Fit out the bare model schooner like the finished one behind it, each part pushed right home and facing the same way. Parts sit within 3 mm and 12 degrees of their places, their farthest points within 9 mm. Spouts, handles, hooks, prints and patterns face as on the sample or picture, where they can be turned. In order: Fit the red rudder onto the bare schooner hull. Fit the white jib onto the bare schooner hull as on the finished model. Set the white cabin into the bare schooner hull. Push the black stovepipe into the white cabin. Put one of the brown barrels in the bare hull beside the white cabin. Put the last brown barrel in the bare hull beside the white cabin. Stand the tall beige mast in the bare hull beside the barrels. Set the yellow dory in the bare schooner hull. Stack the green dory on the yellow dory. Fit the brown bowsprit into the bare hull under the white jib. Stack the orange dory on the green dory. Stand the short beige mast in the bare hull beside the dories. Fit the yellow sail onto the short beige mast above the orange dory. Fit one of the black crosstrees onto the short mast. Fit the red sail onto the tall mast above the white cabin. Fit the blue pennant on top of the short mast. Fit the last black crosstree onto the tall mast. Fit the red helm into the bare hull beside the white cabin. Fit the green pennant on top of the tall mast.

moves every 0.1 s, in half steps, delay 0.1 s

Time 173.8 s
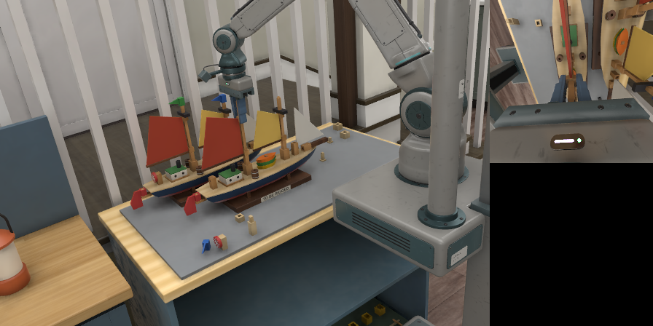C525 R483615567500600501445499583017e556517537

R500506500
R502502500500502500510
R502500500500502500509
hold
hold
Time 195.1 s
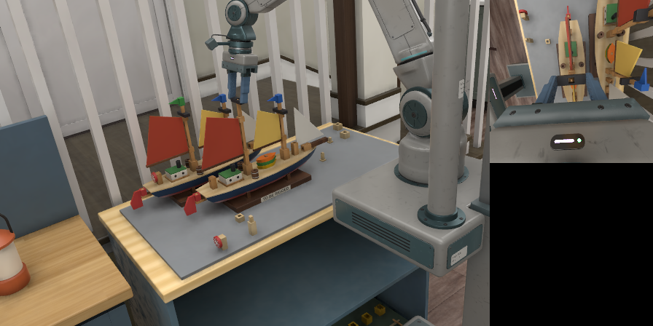C525 R483600566482598489445499584052e567512536

hold
R502516500
R502528500
R500536502
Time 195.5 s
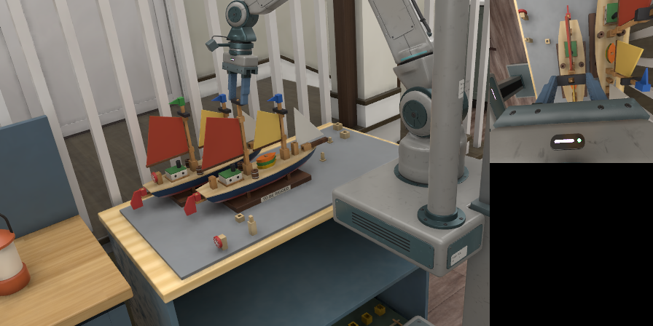C525 R483601566482598489445499584052e567512536

R500536502498500498500
R500536502
R500536502
R500532502
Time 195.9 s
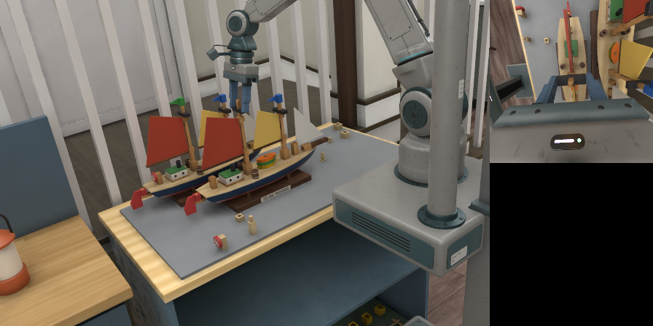C525 R483607567483598488445500584052e566514538

R502526500
R502518500
hold
hold
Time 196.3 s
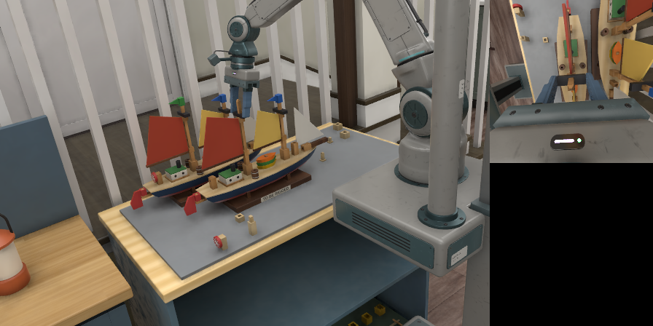C525 R483610567482598489445500584052e565515539

R500506502
R500502500500502500510
R500500500500502500509
hold
hold
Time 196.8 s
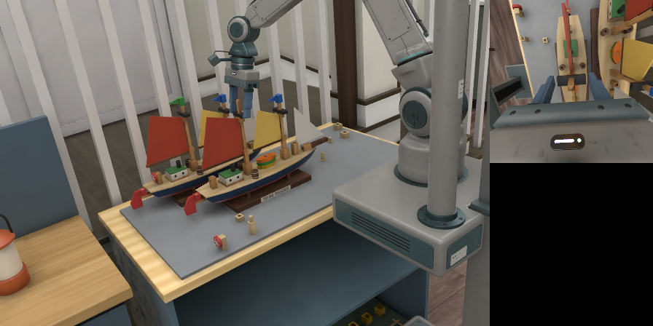C525 R483610567482598489446500584061e565515539

hold
hold
R502490500
R502476500
R500452500
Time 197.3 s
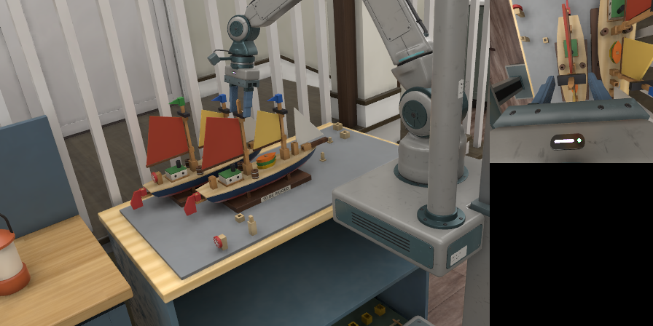C525 R483609567482598489446500584061e565514539

R498436498
R498432490500500498500
R493442477503500496500
R483472451505500493500
